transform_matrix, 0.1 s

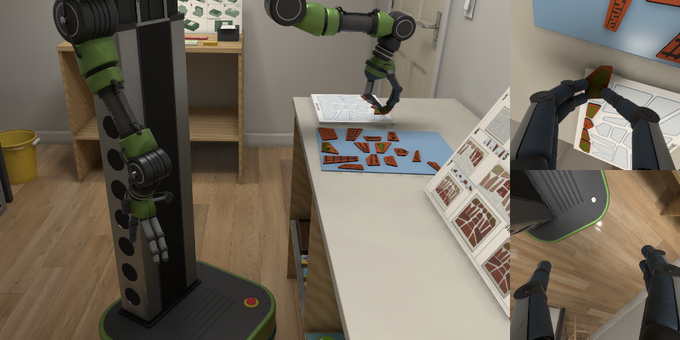R 57 -218 650, 12 -9 -99, 94 -32 14, 126, tips 0 -75 146, 12 74 147, -12 74 147. L 403 501 888, 19 16 -97, -78 -58 -25, 18, tips 0 18 144, 12 -18 146, -12 -17 146. Base. Camera 804 -941 1347, -46 77 -43, 85 52 1
right matrix: 0.326 0.938 0.118 0.057 0.944 -0.317 -0.089 -0.218 -0.046 0.140 -0.989 0.650; gripper: 0.126; thumb: 0.000 -0.075 0.146; index: 0.012 0.074 0.147; middle: -0.012 0.074 0.147
left matrix: 0.599 -0.777 0.193 0.403 -0.800 -0.577 0.161 0.501 -0.014 -0.251 -0.968 0.888; gripper: 0.018; thumb: 0.000 0.018 0.144; index: 0.012 -0.018 0.146; middle: -0.012 -0.017 0.146
base: 0.000 0.000 0.000

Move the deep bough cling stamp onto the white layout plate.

right matrix: 0.326 0.938 0.117 0.057 0.944 -0.317 -0.089 -0.218 -0.046 0.140 -0.989 0.651
left matrix: 0.471 -0.875 0.113 0.386 -0.881 -0.459 0.117 0.533 -0.051 -0.154 -0.987 0.875; gripper: 0.003; thumb: 0.000 0.008 0.141; index: 0.012 -0.010 0.143; middle: -0.012 -0.009 0.143
